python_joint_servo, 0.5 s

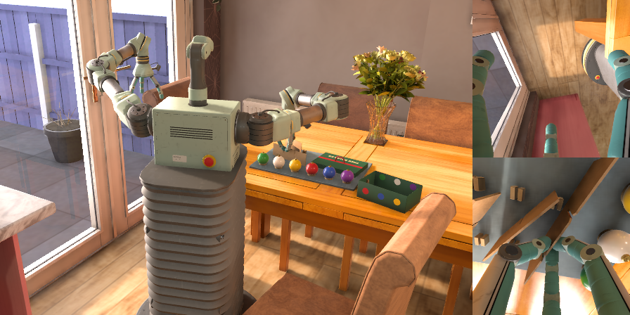R joints 97 50 -100 102 -118 102 54, 497 -281 846, 0 0 -100, -83 56 0, 1, tips 0 -9 147, 7 6 147, -7 5 146. L joints 118 51 -100 77 -125 134 -114, 521 393 1043, 0 0 -100, 0 -100 0, 142, tips 0 82 147, 71 -41 147, -71 -41 147. Torso joints 257. Base. Camera -1516 -424 1619, 91 17 -38, 19 -98 1
right.servo_j([1.700, 0.873, -1.753, 1.782, -2.065, 1.774, 0.939])
right.gripper.move(0.001)
right.move_thumb(0.000, -0.009, 0.147)
right.move_index(0.007, 0.006, 0.147)
right.move_middle(-0.007, 0.005, 0.146)
left.servo_j([2.066, 0.893, -1.744, 1.337, -2.188, 2.344, -1.988])
left.gripper.move(0.142)
left.move_thumb(0.000, 0.082, 0.147)
left.move_index(0.071, -0.041, 0.147)
left.move_middle(-0.071, -0.041, 0.147)
torso.move(0.257)
base.move(0.000, 0.000, 0.000)

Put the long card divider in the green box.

right.servo_j([1.779, 0.871, -1.748, 1.776, -2.036, 1.848, 0.897])
right.gripper.move(0.000)
right.move_thumb(0.000, 0.005, 0.140)
right.move_index(-0.006, -0.005, 0.138)
right.move_middle(0.005, -0.004, 0.138)
left.servo_j([2.067, 0.893, -1.744, 1.338, -2.188, 2.344, -1.987])
